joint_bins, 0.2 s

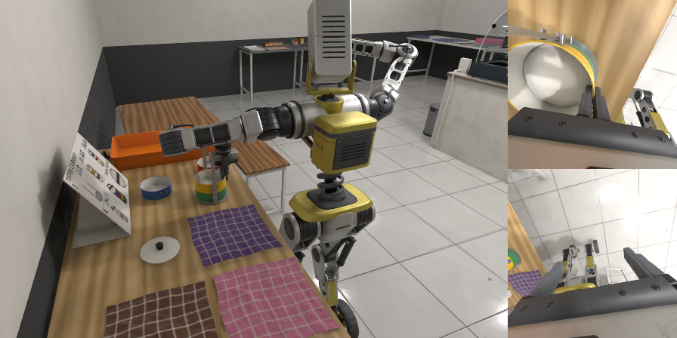R joints 138 51 -108 114 -56 97 -120, 347 -206 372, 0 0 -100, 0 -100 0, 110. L joints 48 81 -70 132 71 -78 52, 290 304 76, 0 0 -100, -1 -100 0, 4. Torso joints 435. Base. Camera -862 620 760, 82 -32 -48, -37 -93 0

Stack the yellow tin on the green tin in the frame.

128 128 128 128 128 128 128 255 128 128 128 128 128 129 127 65 128 128 128 128
